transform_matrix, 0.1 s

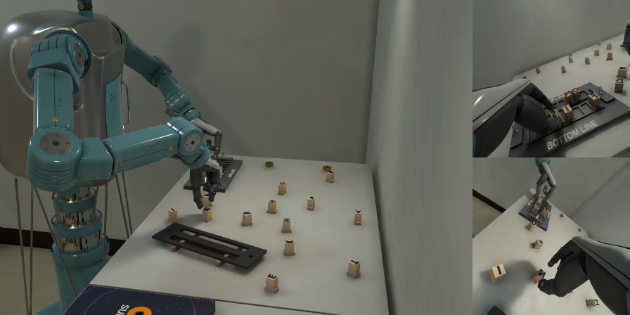R 401 -235 58, 0 1 -100, 52 85 0, 19, tips 15 23 124, 15 71 126, 6 44 74. L 398 112 46, 2 -43 -90, -98 19 -11, 5, tips 15 -32 124, 16 -59 125, 7 -45 62. Base. Camera 460 -1396 564, 1 95 -32, 100 -2 0
right matrix: -0.853 0.522 -0.003 0.401 0.522 0.853 0.007 -0.235 0.006 0.004 -1.000 0.058; gripper: 0.019; thumb: 0.015 0.023 0.124; index: 0.015 0.071 0.126; middle: 0.006 0.044 0.074
left matrix: -0.217 -0.976 0.023 0.398 -0.884 0.187 -0.428 0.112 0.413 -0.113 -0.904 0.046; gripper: 0.005; thumb: 0.015 -0.032 0.124; index: 0.016 -0.059 0.125; middle: 0.007 -0.045 0.062
base: 0.000 0.000 0.000

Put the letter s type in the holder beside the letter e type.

right matrix: -0.853 0.522 -0.003 0.401 0.522 0.853 0.007 -0.235 0.007 0.004 -1.000 0.058; index: 0.015 0.071 0.125
left matrix: -0.196 -0.980 -0.032 0.399 -0.934 0.197 -0.297 0.106 0.297 -0.028 -0.954 0.042; gripper: 0.000; thumb: 0.017 -0.044 0.120; index: 0.018 -0.047 0.121
